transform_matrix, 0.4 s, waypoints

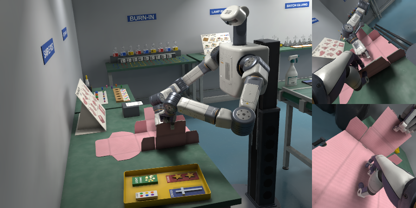R 491 -20 805, 1 1 -100, -1 100 1, 36, tips 14 12 111, 15 82 113, 6 43 74, -10 41 66, -22 39 59. L 494 149 925, 1 -12 -99, 0 99 -12, 0, tips 17 -34 107, 20 -49 106, 6 -46 63, -10 -44 56, -22 -42 50. Base. Camera 815 1592 1544, -16 -94 -31, -98 19 -7
right matrix: -1.000 -0.007 0.009 0.491 -0.007 1.000 0.009 -0.020 -0.009 0.009 -1.000 0.805; gripper: 0.036; thumb: 0.014 0.012 0.111; index: 0.015 0.082 0.113; middle: 0.006 0.043 0.074; ring: -0.010 0.041 0.066; little: -0.022 0.039 0.059
left matrix: -1.000 -0.003 0.013 0.494 -0.004 0.992 -0.124 0.149 -0.013 -0.124 -0.992 0.925; gripper: 0.000; thumb: 0.017 -0.034 0.107; index: 0.020 -0.049 0.106; middle: 0.006 -0.046 0.063; ring: -0.010 -0.044 0.056; little: -0.022 -0.042 0.050
base: 0.000 0.000 0.000

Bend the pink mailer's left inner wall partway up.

right matrix: -1.000 -0.010 -0.003 0.490 -0.010 1.000 0.001 -0.020 0.003 0.001 -1.000 0.798; gripper: 0.037; thumb: 0.012 0.012 0.112; index: 0.014 0.087 0.116; middle: 0.006 0.044 0.074; ring: -0.010 0.041 0.065; little: -0.021 0.039 0.059
left matrix: -1.000 -0.007 0.008 0.495 -0.008 0.992 -0.128 0.149 -0.007 -0.128 -0.992 0.923; gripper: 0.016; thumb: 0.017 -0.022 0.107; index: 0.018 -0.064 0.107; middle: 0.006 -0.044 0.068; ring: -0.010 -0.041 0.061; little: -0.021 -0.040 0.054
